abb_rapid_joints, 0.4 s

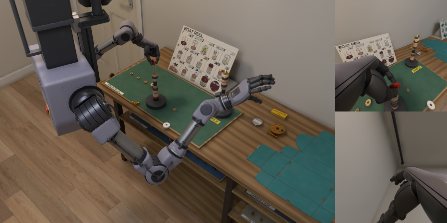R joints 26 14 111 138 30 -136, 684 -318 495, 92 -36 -18, 16 -9 98, 96, tips 15 -12 123, 26 105 124, 5 106 125, -16 106 122, -40 102 103. L joints 12 45 119 59 -81 43, 507 338 293, -3 -50 -87, -99 -11 10, 4, tips 15 -31 124, 21 -55 124, 5 -45 64, -12 -42 57, -28 -40 52. Torso joints 491. Base. Camera -134 -1170 1369, 32 68 -66, 90 -44 -1
T_ROB_R: MoveAbsJ [25.8,14.3,110.5,137.9,30.2,-135.7], vmax, fine, tool0;
T_ROB_R: g_MoveTo 96.0;
T_ROB_R: Set_thumb [15.0,-12.1,123.1];
T_ROB_R: Set_index [25.9,105.5,124.4];
T_ROB_R: Set_middle [5.0,106.4,125.3];
T_ROB_R: Set_ring [-16.1,106.2,121.7];
T_ROB_R: Set_little [-39.7,102.0,103.2];
T_ROB_L: MoveAbsJ [12.5,45.2,119.1,58.5,-80.7,42.7], vmax, fine, tool0;
T_ROB_L: g_MoveTo 3.8;
T_ROB_L: Set_thumb [14.7,-31.0,124.1];
T_ROB_L: Set_index [21.2,-54.9,123.8];
T_ROB_L: Set_middle [5.0,-44.6,63.8];
T_ROB_L: Set_ring [-11.7,-42.1,57.2];
T_ROB_L: Set_little [-27.7,-40.2,52.0];
Set_torso [490.8];
Set_base [0.0,0.0,0.0];

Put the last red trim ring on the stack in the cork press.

T_ROB_R: MoveAbsJ [25.9,14.2,110.4,137.9,30.2,-135.7], vmax, fine, tool0;
T_ROB_R: Set_index [25.9,105.4,124.4];
T_ROB_R: Set_ring [-16.1,106.2,121.8];
T_ROB_L: MoveAbsJ [13.1,46.0,119.2,59.2,-80.8,43.1], vmax, fine, tool0;
T_ROB_L: g_MoveTo 0.0;
T_ROB_L: Set_thumb [16.2,-38.2,122.3];
T_ROB_L: Set_index [21.2,-52.0,122.8];
T_ROB_L: Set_middle [5.0,-45.2,63.6];
T_ROB_L: Set_ring [-11.6,-42.5,56.8];
T_ROB_L: Set_little [-27.8,-40.2,52.1];
Set_base [0.0,-0.2,0.0];
